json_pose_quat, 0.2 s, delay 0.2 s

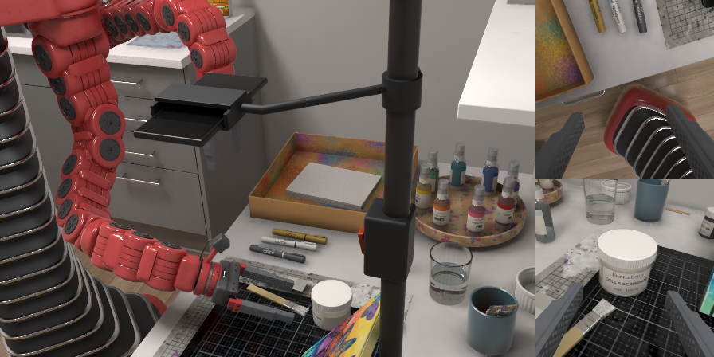R 340 -705 58, 83 -40 -38, -44 -90 0, 80. L 359 -369 198, 0 0 -100, -85 -53 0, 80. Camera -5 -1522 849, 32 80 -51, 91 -41 -7
{"right": {"position": [0.340, -0.705, 0.058], "rotation": [0.125, 0.808, -0.186, 0.544], "gripper": 0.080}, "left": {"position": [0.359, -0.369, 0.198], "rotation": [0.001, -0.873, 0.487, 0.000], "gripper": 0.080}}

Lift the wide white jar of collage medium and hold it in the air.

{"right": {"position": [0.363, -0.717, 0.050]}, "left": {"position": [0.359, -0.370, 0.198]}}
